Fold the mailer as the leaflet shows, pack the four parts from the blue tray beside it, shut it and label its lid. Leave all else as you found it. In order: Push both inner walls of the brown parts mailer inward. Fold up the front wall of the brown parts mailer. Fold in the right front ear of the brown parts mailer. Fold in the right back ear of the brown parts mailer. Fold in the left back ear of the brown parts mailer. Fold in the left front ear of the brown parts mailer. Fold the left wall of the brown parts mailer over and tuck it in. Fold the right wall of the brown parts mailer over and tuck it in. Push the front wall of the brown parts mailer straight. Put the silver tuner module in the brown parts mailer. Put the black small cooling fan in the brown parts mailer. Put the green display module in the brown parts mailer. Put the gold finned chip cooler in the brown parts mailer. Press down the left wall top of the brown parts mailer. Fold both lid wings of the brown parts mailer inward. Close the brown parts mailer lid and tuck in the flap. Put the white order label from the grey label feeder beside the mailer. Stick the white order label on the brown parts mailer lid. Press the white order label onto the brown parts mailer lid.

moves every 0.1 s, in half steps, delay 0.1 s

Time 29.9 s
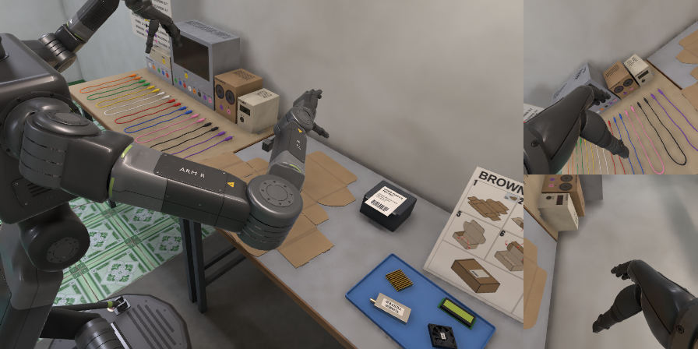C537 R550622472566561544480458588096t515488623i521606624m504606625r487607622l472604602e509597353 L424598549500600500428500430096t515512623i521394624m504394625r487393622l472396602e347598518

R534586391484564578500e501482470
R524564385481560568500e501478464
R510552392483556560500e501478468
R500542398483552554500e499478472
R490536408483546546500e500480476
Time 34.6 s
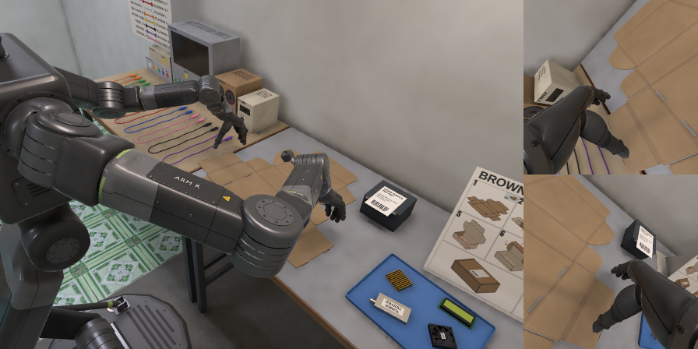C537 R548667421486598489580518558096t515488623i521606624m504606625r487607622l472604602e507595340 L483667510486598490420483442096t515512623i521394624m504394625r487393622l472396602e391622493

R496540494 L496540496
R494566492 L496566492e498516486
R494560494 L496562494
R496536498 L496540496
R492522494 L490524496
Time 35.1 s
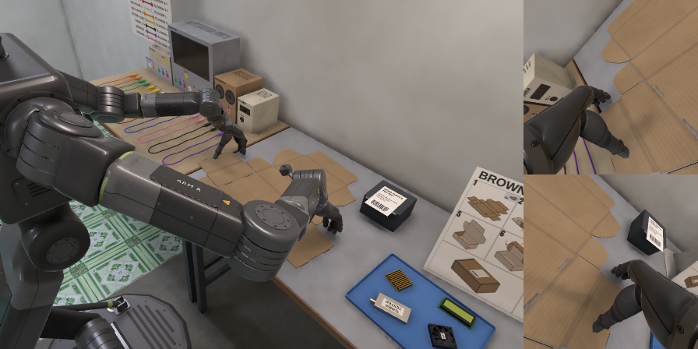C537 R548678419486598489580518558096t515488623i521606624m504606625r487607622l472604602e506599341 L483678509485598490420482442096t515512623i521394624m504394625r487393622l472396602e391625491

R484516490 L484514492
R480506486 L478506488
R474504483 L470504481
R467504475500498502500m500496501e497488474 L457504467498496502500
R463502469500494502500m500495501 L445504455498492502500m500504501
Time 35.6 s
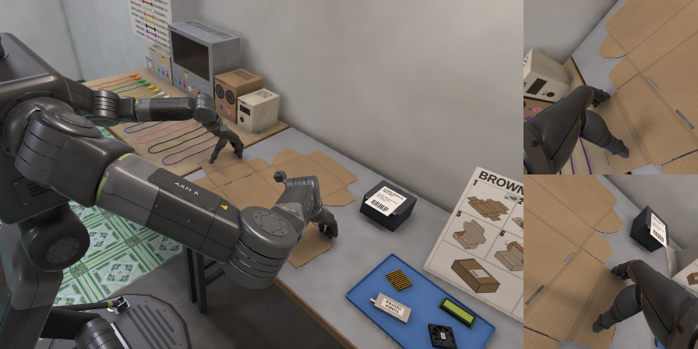C537 R543680416487599490579516558096t515488623i521607624m504610624r487607622l472604602e505599337 L477680505487599491420484442096t515512623i521394624m504391625r487393622l472396602e385629491

R461502465498492502500 L439504447498492502500
R459502465498492502500m500494501 L437504447498492502500m500505501
R461502467498492502500 L437502449498492502500m500505501
R461502467498492502500i500499500m500495502 L437502447498492504500m500505501e454518495
R461502467498492502500 L439502447498492504500m500505501
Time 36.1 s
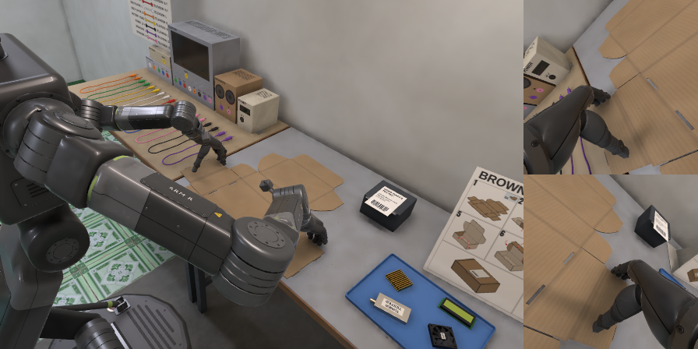C537 R535680408488599490575516564096t515488623i521605624m504607625r487607622l472604602e503596328 L463680492488599490425484436096t515512623i521394624m504393625r487393622l472396602e371636490

R461502467498492504500 L439502449498492502500
R461502467498492504500 L439502449496492502500m500504501
R465502469496494502500i500501500 L445502455
R478502480496496502500 L465502473498496504500
Rm501495501 Lm500501501
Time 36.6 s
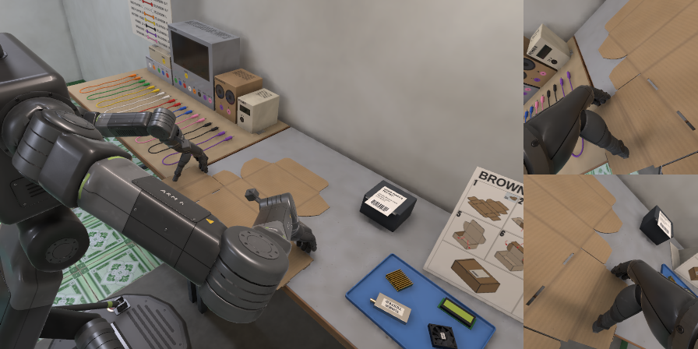C537 R528680401489599489572516568096t515488623i521606624m504607626r487607622l472604602e501593321 L451680481489599489428484432096t515512623i521394624m504396625r487393622l472396602e362640487

hold
L498504502498500502500m500500501
Rm500496500
Rm500497500 L496504500m500498500
R498492504500502502500 L494494494
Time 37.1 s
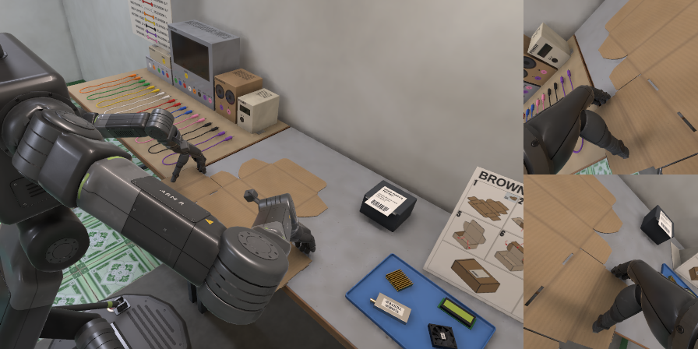C537 R527680401488599488571517568096t515488623i521606624m504605625r487607622l472604602e500593321 L450680481488599489429484432096t515512623i521394624m504397626r487393622l472396602e361640487

R506462518502504504500 L491466474500504500500m500497500
R517438538506508506500m500500501 L487446450502508496500
R529446561510514508500m500503500 L482458422506514492500e498508490
R536472579514518510500 L476486404506516490500m500500499e492516478
R542486587514518510500m500502499 L476502394506518488500e489522468
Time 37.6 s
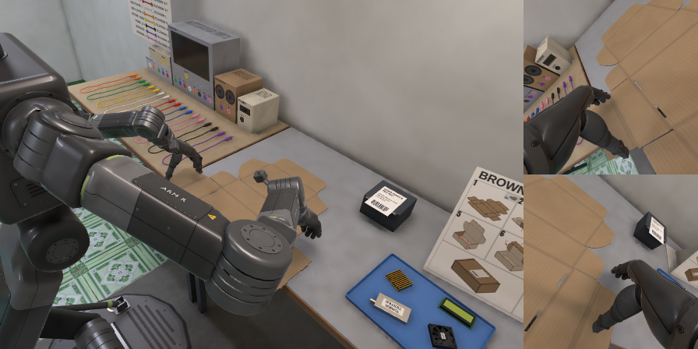C537 R531671410483598495575517564096t515488623i521606624m504605626r487607622l472604602e502592323 L448673469491599492424488436096t515512623i521394624m504393626r487393622l472396602e362641486

R544488589516520510500 L476504392506518488500e491526462
R544488589516520508500 L478504392508518488500e495524458
R542488589516520508500 L476504394508516488500e499524456
R542488589516520508500 L476504392508518488500e499522454
R542492585516520510500 L474506397508518490500e501522454
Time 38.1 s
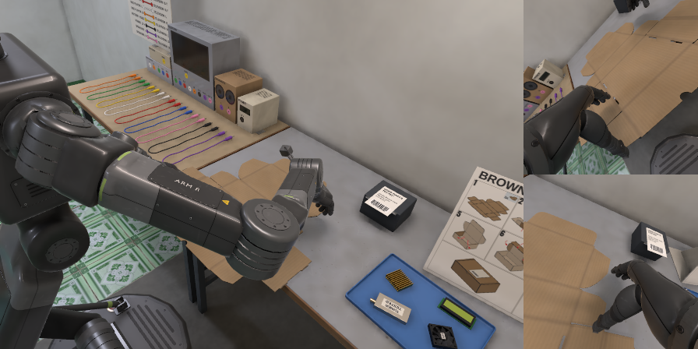C537 R543669436474595514585516551096t515488623i521606624m504606625r487607622l472604602e507600345 L442674438503600501413503450096t515512623i521394624m504394625r487393622l472396602e359648474

R542490587516520508500 L476504394506518488500e503520452
R542490587516520508500 L478504406506514490500e505518456
R542488589516520508500 L485500444504510494500
R536490577514518508500 L494498482
R519494546508510504500
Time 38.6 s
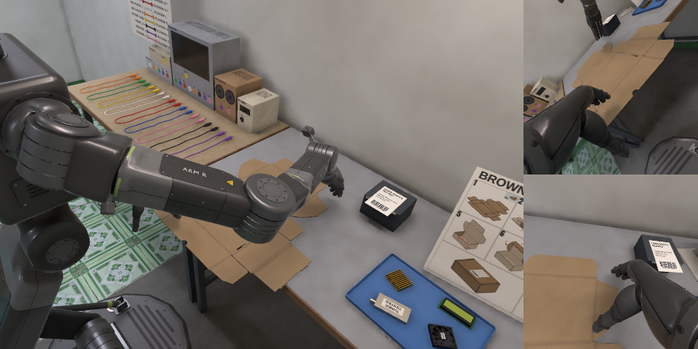C537 R553666457469590530590518539096t515488623i521606624m504606625r487607622l472604602e507603363 L439675420510599505409511460096t515512623i521394624m504394625r487393622l472396602e360652466

R506496516
hold
hold
hold
hold
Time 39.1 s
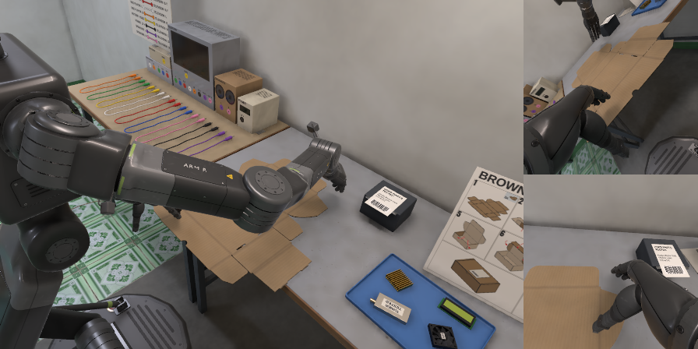C537 R555666460469589533591518537096t515488623i521606624m504606625r487607622l472604602e506604369 L439675420509599504409510460096t515512623i521394624m504394625r487393622l472396602e360652466

L498500502
L498502502
R498498500
hold
hold
hold
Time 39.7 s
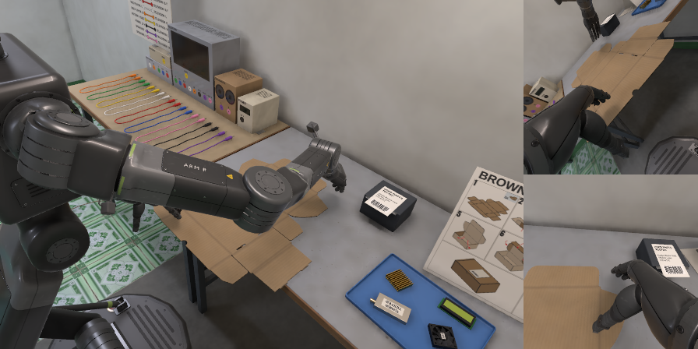C537 R555666460469589533591518537096t515488623i521606624m504606625r487607622l472604602e506604369 L439675421509599504409510460096t515512623i521394624m504394625r487393622l472396602e360652466

Rt509505502i500504499m500501500
Rt540530500i502515493m500509498r500505499l500501500
Rt558560485i504525486m500524495r498515494l497504497
Rt547584465i505529479m500535487r497523488l493511491
Rt506586453i504523479m500534480r496526484l490517485
Rt483559465m500521484r497517488l491514487
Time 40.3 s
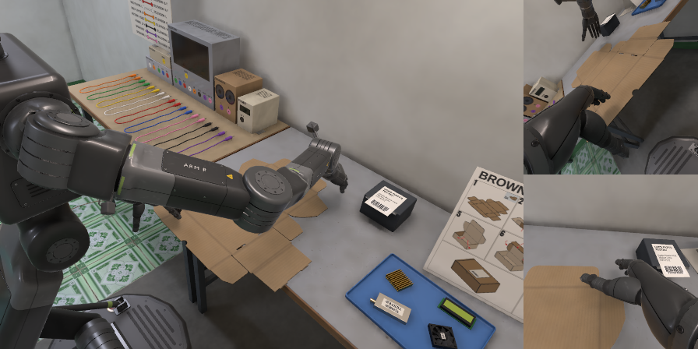C537 R555666460469589533591518537051t579573593i526635606m504642613r485630610l466612597e506604369 L439675421509599504409510460096t515512623i521394624m504394625r487393622l472396602e360652466

Rt485526483m500511489r498513488l494510490
Rt491508495i500499500m500503497r499507493l497504496
Rt497501501i499480510m500488509r500499500
Rt500498502i497457510m501461517r502476513l502488508
Rt503496503i497451502m501443510r503453512l505468511
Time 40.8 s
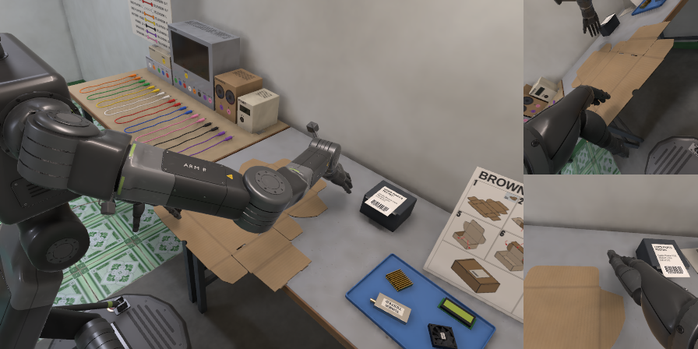C537 R555666460469589533591518537020t560600577i525627611m504644610r483640602l461620589e506604369 L439675421509599504409510460096t515512623i521394624m504394625r487393622l472396602e360652466

Rt504496502i498465493m501452499r503452503l506458505
Rt504498500m500473494r502463493l505463494
Ri500494496r501481494
Rt501499501i500497498m500495497r500491497
Rr500497499
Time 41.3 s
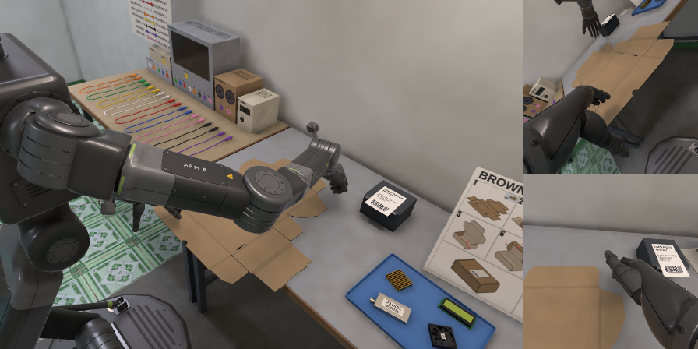C537 R555666460469589533591518537000t565596579i523582606m505587613r487580606l467570592e506604369 L439675421509599504409510460096t515512623i521394624m504394625r487393622l472396602e360652466

Lt509495502i500496498m500499500
Lt540470500i502488494m500491499r500496499l500499500
Lt558440485i504472483m500475493r498485494l497496497
Lt547416465i505465474m500465486r497477489l493489491
Lt506413453i504472476m501469483r496474484l490483485
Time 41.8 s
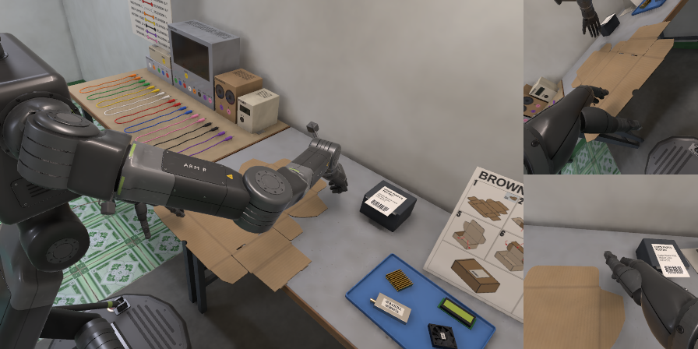C537 R555666460469589533591518537000t564596580i523580605m505584611r487578606l468569592e506604369 L439675421509599504409510460080t566472618i524377616m504376621r486383618l471395602e360652466

Lt483441465i502487487m501479484l491486487
Lt484475485i501495494m500489490l494490490
Lt490493498i501500500m500498499l497497496
Lt494504507i502504504m500530519r500514509l499500499
Lt488511514i503515512m500587515r503560516l504532516
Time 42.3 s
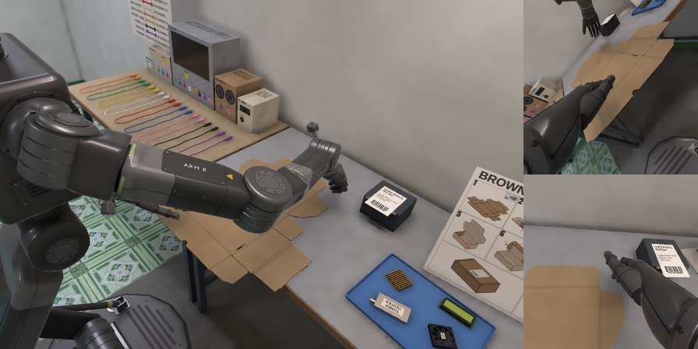C537 R555666460469589533591518537000t564596580i523580605m505584611r487578606l468569592e506604369 L439675421509599504409510460030t561400577i526361602m504350605r483362604l461381590e360652466

Lt481518516i502524516m501606472r506595486l513570503
Lt478517510i502517511m501574441r506580446l516577469
Lt482509503i501510505m501526448l509547450
Lt492505501i500502500
Lt498503501i500500499m500500494l503500488
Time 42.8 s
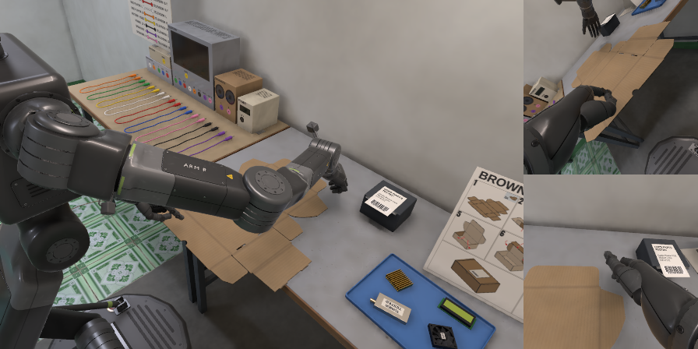C537 R555666460469589533591518537000t564596580i523580605m505584611r487578606l468569592e506604369 L439675421509599504409510460000t533419594i529390622m505460568r490463566l477464563e360652466

Li500500499r500499495l501499496
R502518506 L496524502i500498498
R508546510 L496560502m500499499r500500498
R506556510 L496570502i501496498r500500499
R504540506 L496550502
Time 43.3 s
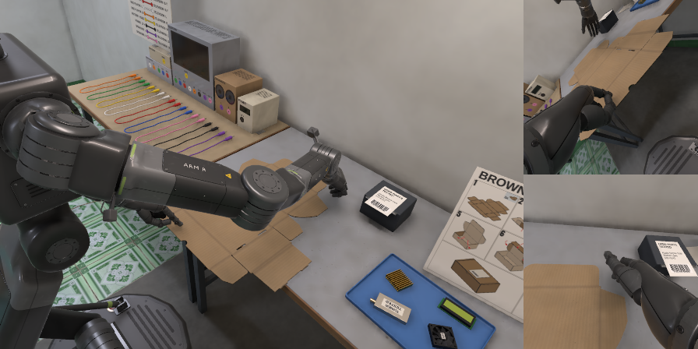C537 R556672461469589533591518537000t564596580i523580605m505584611r487578606l468569592e505606373 L438683421509599505409510460000t533422595i528393624m505460564r490463560l478463555e358652466

R500528502 L498532502i501497498
R498524500 L498528500i500497498e498498504
R498518500 L498520500i500496497
Li500496497
Li501496496
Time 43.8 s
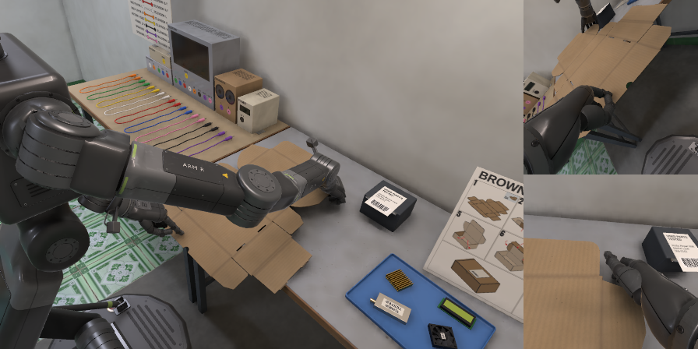C537 R556680462469589533591518537000t564596580i523580605m505584611r487578606l468569592e502610378 L439691421510599504409511460000t533422595i528393624m505459564r490462559l478462555e356652466

Li501496496
Li501496495
R496496498 Li501496496
R484486488500502500500e513490464 Li500497497
R469478475
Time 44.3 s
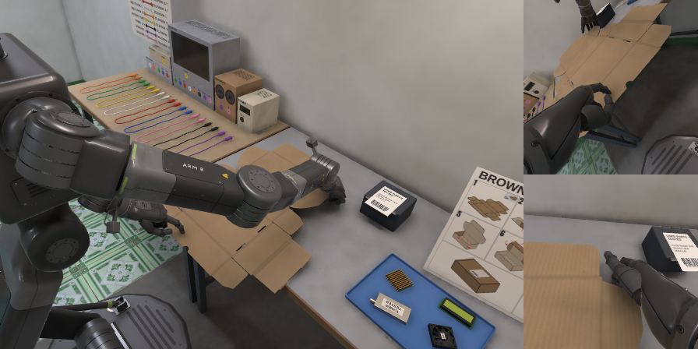C537 R555679461469589533591518537000t564596580i523580605m505584611r487578606l468569592e503609375 L438691421510599504409511460000t533422595i529388618m505459564r490462559l478462555e356652466

R463480469
R467488473
R476492481502500498500 Li500500501
R480490486506500494500 L498498502i500501502
R486484492512498488500 L498486502i500503503
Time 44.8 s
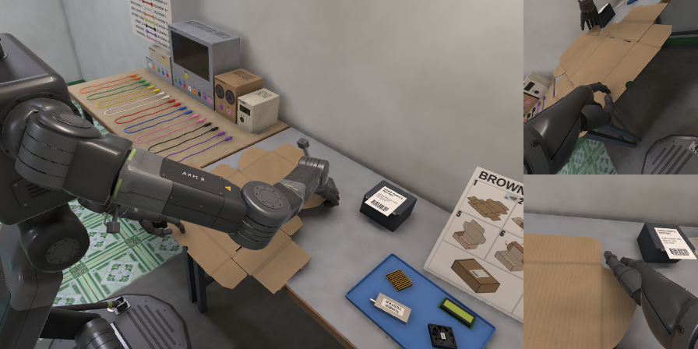C537 R549676455471589534592516536000t564596580i523580605m505584611r487578606l468569592e505608363 L438691421510599504409510460000t533422595i529387618m505459564r490462559l478462555e356652466

R494478496516498484500 L500470502i500505503
R498480500512500488500 L514452512502504494500
L534442523504506488500i500501501
L567456525506502486500e546490511
L594480512506496488500e570494487
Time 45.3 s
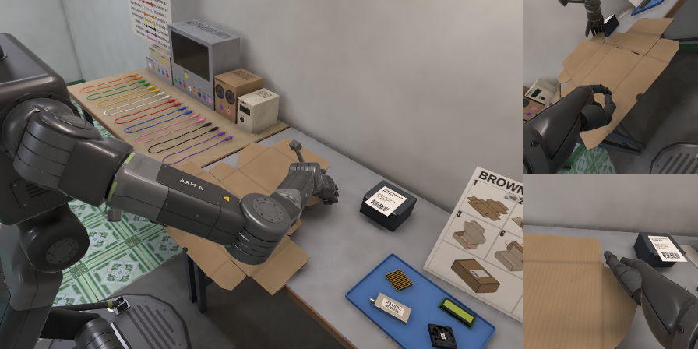C537 R548673454479588542593505537000t564596580i523580605m505584611r487578606l468569592e505608356 L443681424515599506409516462000t533422595i529391621m505459564r490462559l478462555e358651468

L610498502506490488500e579498466
L612502496506488488500e579498458
L608506496504488488500e577492456
L602510496504490490500e579482464
Ri501500500 L574522498504494492500e566478485
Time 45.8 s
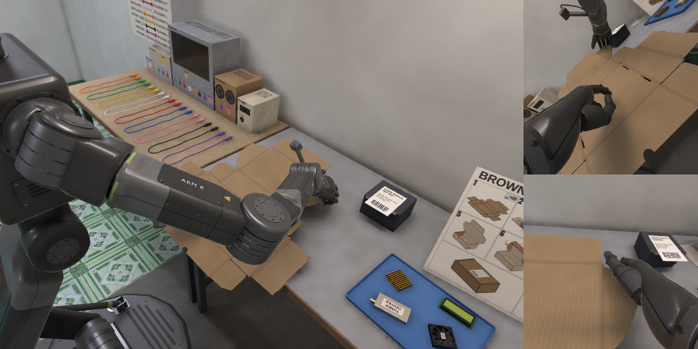C537 R549673454478588541593505537000t564596580i523580605m505584611r487578606l468569592e505608356 L474682425524596513415527455000t533422595i529391621m505459564r490462559l478462555e381648460

L542532499e540486493
L518540502e516496494
L508538500e506500490
L504526500i500501501
Ri499500499 L500516502i501502501
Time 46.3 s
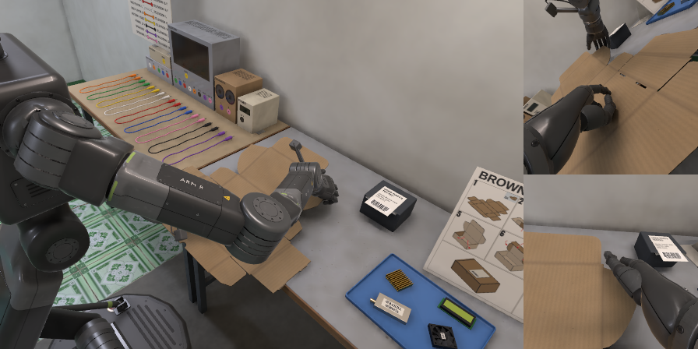C537 R548673455478588541593505537000t564596580i524580605m505584611r487578606l468569592e505608356 L481689425527595514416530455000t533422595i528388620m505459564r490462559l478462555e386647458

Li501502501
L498510502498498504500i501504502
Li501504502
L496508502
R498492498502500498500 Li501506503
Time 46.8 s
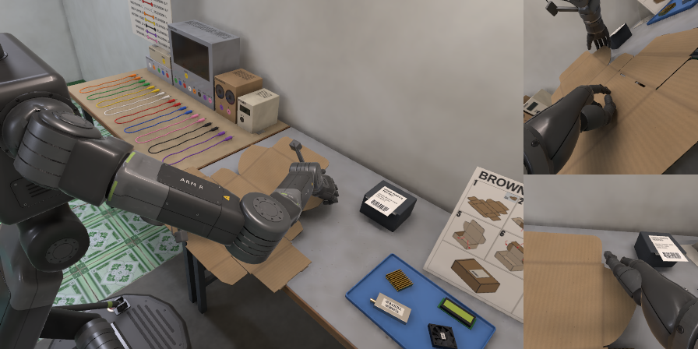C537 R548673455478588541593505537000t564596580i523581605m505584611r487578606l468569592e505608356 L482689425528595515417531454000t533422595i529386620m505459564r490462559l478462555e386647458

R486466486508500492500 Li501507503
R473438471512500486500i501498500 Li501508503
R461422459516500484500 Li500507503
R453422453518500484500 Li500507503
R447430449518500484500e482478408 Li500508503
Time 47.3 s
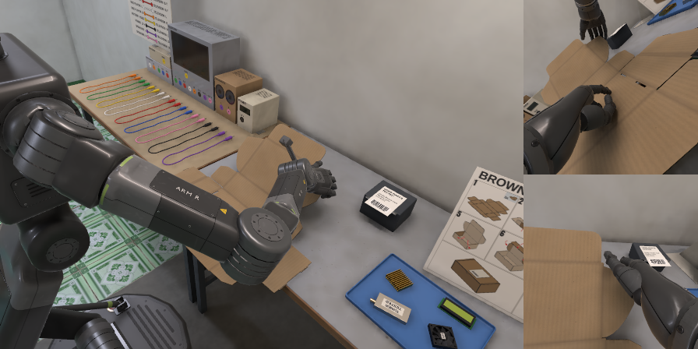C537 R542659447488585551593491537000t564596580i524581605m505584611r487578606l468569592e503606339 L482689425528595515417531454000t533422595i530387621m505459564r490462559l478462555e386647458

R443438449516500482500i500497499 Li500509503
R439448445516500482500 Li499509503
R435456441516500484500i499498499 Li499508503
R431464439518498484500 Li499509503
R429474437518498484500
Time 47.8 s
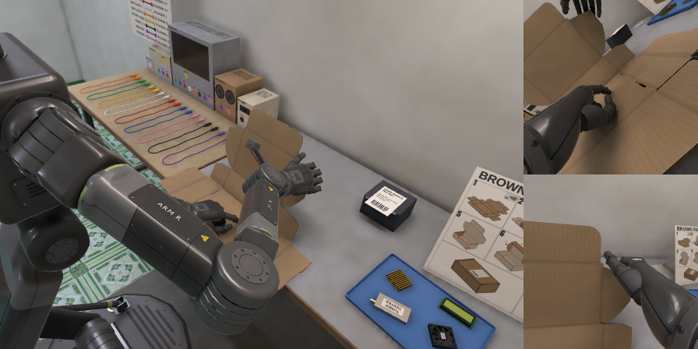C537 R529646435500579561590473534000t564596580i523580605m505584611r487578606l468569592e498602322 L482689425528595514417531454000t533422595i529388621m505459564r490462559l478462555e386647458

R427486436516500484500e467460433 Li499510503
R429494435516500482500 Li499510503
R429506435518500482500 Li499511503
R429518437518498484500 Li499511504
R429530439516498484500i500501500
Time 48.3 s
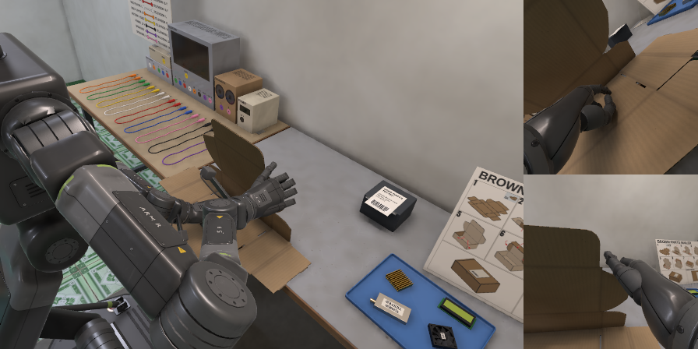C537 R511644417512568573584454529000t564596580i523579604m505584611r487579606l468569592e490593306 L482689425528595514417531454000t533422595i529389620m505459564r490462559l478462555e386646458

R433538441516500484500 Li499511504
R435548443516500484500i500501501 Li499512504
R443550451516500484500r501498499
R486516490504500496500
R535472535492500508500 Li498512504
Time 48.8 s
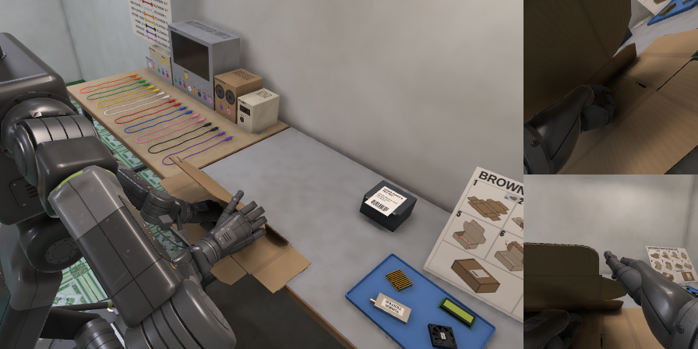C537 R496654404520556581577441522000t565596580i523580605m505584611r487578605l468569592e484596301 L482689425528595515417531454000t533422595i529389621m505459564r490462559l478462555e386647458

R567446563484500516500
R577450564480500518500 Li498513504
R583462556480500520500r499499500
R593472546482500518500
R601486528484500516500 Li498513503
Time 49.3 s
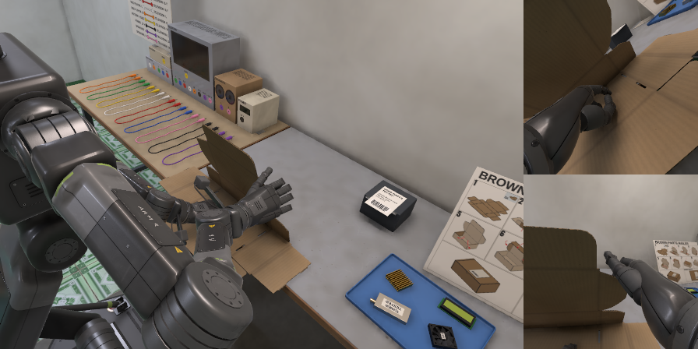C537 R513645417511568572585456529000t565596580i523580605m505584611r487578605l468569592e489591304 L482689425528595515417531454000t533422595i529389621m505459564r490462559l478462555e386646458

R604496512486500514500 L494508502498502506500
R608500500486500514500r500501501 L494478510498506508500e509490526
R604504496486500512500 L492444522496512512500e513480550
R562522487482498502500r500501500 L493442538494520516500e507472570
R512548478474494493500 L491460550490530520500i501493499
